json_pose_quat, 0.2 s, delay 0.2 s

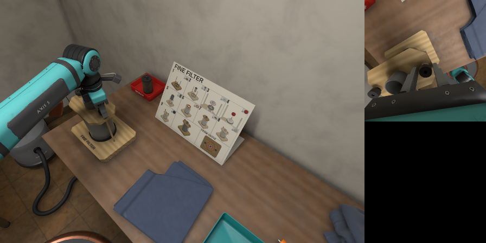R 600 109 1056, 0 0 -100, -42 -91 -1, 38. Base. Camera 281 -432 1654, 56 33 -76, 52 -85 1
{"arm": {"position": [0.600, 0.109, 1.056], "rotation": [0.003, -0.976, 0.217, -0.001], "gripper": 0.038}, "base": [0.000, 0.000, 0.000]}

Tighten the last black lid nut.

{"arm": {"position": [0.601, 0.109, 1.056], "rotation": [-0.002, -0.999, 0.049, 0.001]}}
